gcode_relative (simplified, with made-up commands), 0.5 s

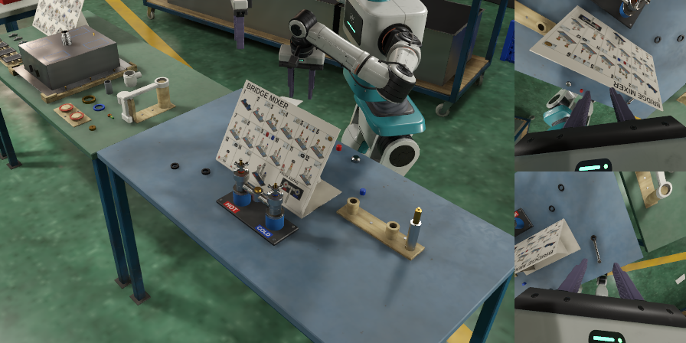R 538 -41 344, 0 0 -100, 0 -100 0, 62. L 386 295 310, -7 -23 -97, 94 -33 1, 46. Base. Camera 739 1784 1168, -11 -79 -61, -99 14 0

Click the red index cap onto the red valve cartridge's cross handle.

T2 G91 G1 X-113.2 Y-72.5 Z-52.0 A-7.2 B2.3 C-4.4 S43.2
